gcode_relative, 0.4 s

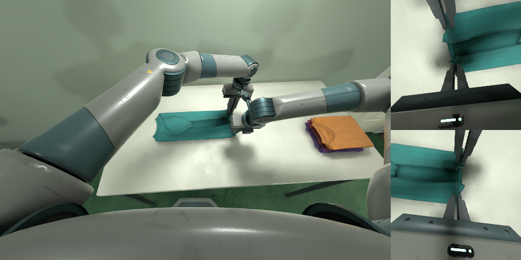R 504 -195 33, 31 7 -95, 6 -100 -6, 7. L 627 -186 33, -3 6 -100, -6 100 6, 8. Base. Head 0 57. Camera 126 -3 635, 54 0 -84, 0 -100 0

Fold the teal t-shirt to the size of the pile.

T1 G91 G1 X-0.5 Y8.1 Z29.3 A-1.2 B0.0 C0.0 S6.8
T2 G91 G1 X-0.7 Y8.2 Z28.9 A-1.3 B0.0 C-0.3 S6.5
